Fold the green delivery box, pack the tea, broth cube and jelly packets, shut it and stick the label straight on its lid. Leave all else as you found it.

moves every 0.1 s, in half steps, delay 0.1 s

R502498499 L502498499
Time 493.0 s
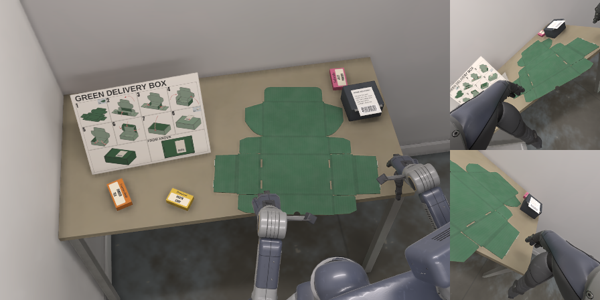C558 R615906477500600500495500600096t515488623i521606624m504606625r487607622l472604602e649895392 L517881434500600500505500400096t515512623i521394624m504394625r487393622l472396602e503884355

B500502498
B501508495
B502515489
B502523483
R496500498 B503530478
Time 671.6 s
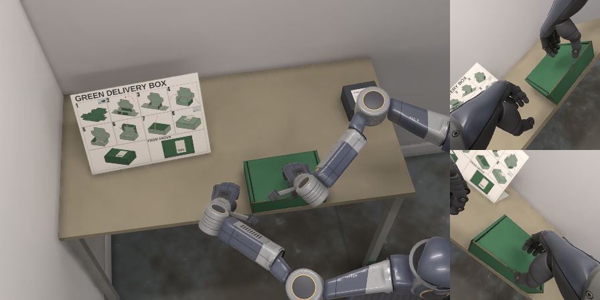C558 R533902472499600508478492597050t515514624i521579625m504580625r487580622l473582609e590837498 L488901457504598517479517404031t515476624i521430625m504430625r488429622l472427609e536856374

L506500501
hold
hold
R503498500
hold
B500501498
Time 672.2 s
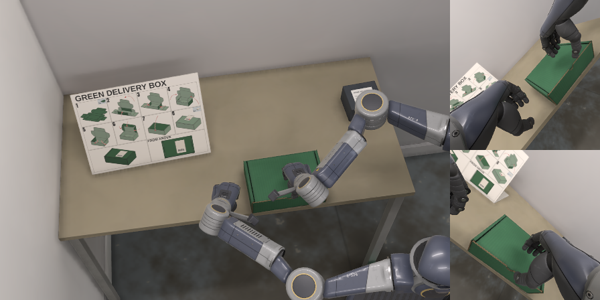C558 R533902472499600509478491597050t515514624i521579625m504580625r487580622l473582609e591842499 L488902457504598517479517404031t515476624i521430625m504430625r488429622l472427609e536855374

B499504492
B497508484
B496512474
B495516465
B494520457
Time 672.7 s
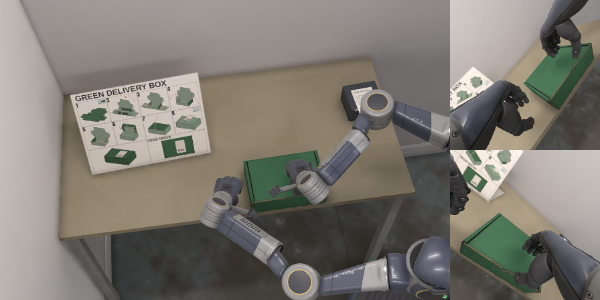C558 R537902475499600509484491598050t515514624i521579625m504580625r487580622l473582609e594842499 L491902463505598517473517405031t515476624i521430625m504430625r488429622l472427609e534855376

B493524450
B492527443
B491530436
B491533431
B491535427
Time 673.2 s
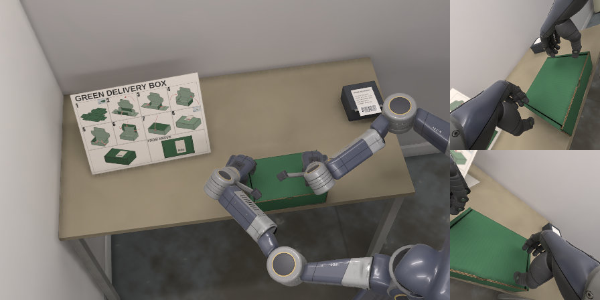C558 R549902484501600509505491599050t515514624i521579625m504580625r487580622l473582609e609842495 L501902482508599515453517413031t515476624i521430625m504430625r488429622l472427609e525855387

B491536424
B490537422
B490537421
B490537421
B490537422
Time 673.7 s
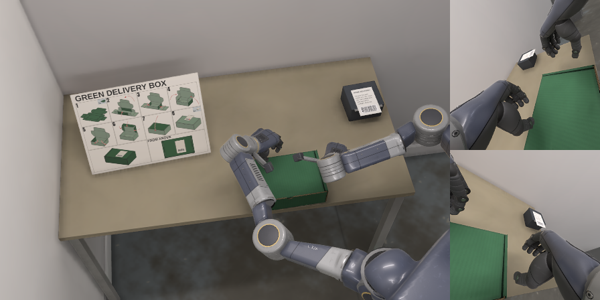C558 R568902491504600508535491593050t515514624i521579625m504580625r487580622l473582609e629842484 L522902503512598512430517431031t515476624i521430625m504430625r488429622l472427609e517855406

B490536424
B491534427
B492532432
B492530437
B492527443
